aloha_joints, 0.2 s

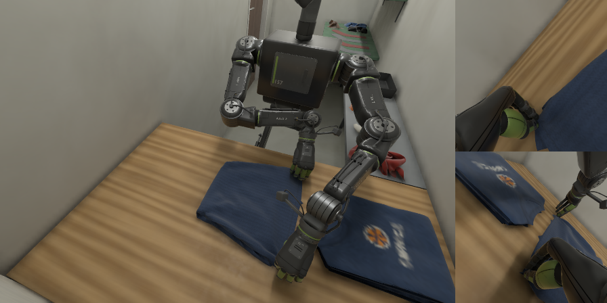R joints 63 -8 -95 101 27 -96 90, 337 168 17, 0 -1 -100, 96 26 0, 0, tips 14 41 125, 17 55 125, 5 52 125, -12 48 122, -28 50 109. L joints 78 22 -92 44 79 -41 12, 706 192 19, 1 1 -100, -97 25 0, 0, tips 14 -38 125, 21 -50 126, 5 -50 125, -12 -47 122, -28 -49 109. Torso joints 362. Base. Camera 980 146 675, -66 -32 -69, -45 89 2
[1.367, 0.387, -1.610, 0.769, 1.381, -0.715, 0.213, 0.00, 0.014, -0.038, 0.125, 0.021, -0.050, 0.126, 0.005, -0.050, 0.125, -0.012, -0.047, 0.122, -0.028, -0.049, 0.109, 1.107, -0.137, -1.653, 1.768, 0.465, -1.677, 1.578, 0.00, 0.014, 0.041, 0.125, 0.017, 0.055, 0.125, 0.005, 0.052, 0.125, -0.012, 0.048, 0.122, -0.028, 0.050, 0.109, 0.362, 0.000, 0.000, 0.000]

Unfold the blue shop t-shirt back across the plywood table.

[1.364, 0.385, -1.610, 0.764, 1.381, -0.714, 0.210, 0.00, 0.019, -0.076, 0.105, 0.019, -0.029, 0.116, 0.005, -0.040, 0.120, -0.012, -0.048, 0.122, -0.027, -0.049, 0.109, 1.105, -0.136, -1.653, 1.768, 0.470, -1.678, 1.576, 0.00, 0.020, 0.076, 0.106, 0.020, 0.036, 0.117, 0.005, 0.043, 0.120, -0.012, 0.048, 0.122, -0.028, 0.049, 0.109, 0.362, 0.000, 0.000, 0.000]
